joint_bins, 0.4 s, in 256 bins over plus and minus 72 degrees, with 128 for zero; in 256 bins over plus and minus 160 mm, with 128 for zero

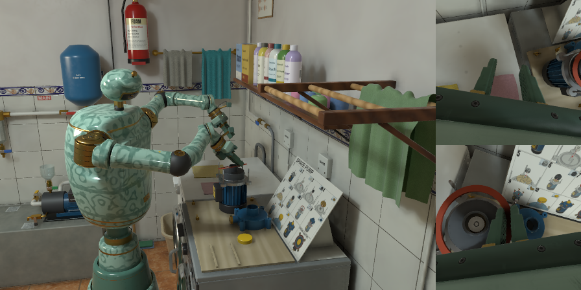R joints 85 -8 -80 83 68 -97 -114, 524 170 248, 65 27 -72, 66 -67 35, 9. L joints 54 103 -43 123 103 -65 -137, 432 457 299, 61 -2 -79, -5 -100 -1, 37. Torso joints 373. Base. Camera 767 -1378 797, -21 94 -28, 98 21 0

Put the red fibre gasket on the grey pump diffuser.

125 127 123 128 121 130 129 0 128 128 128 128 128 128 128 85 128 128 128 128
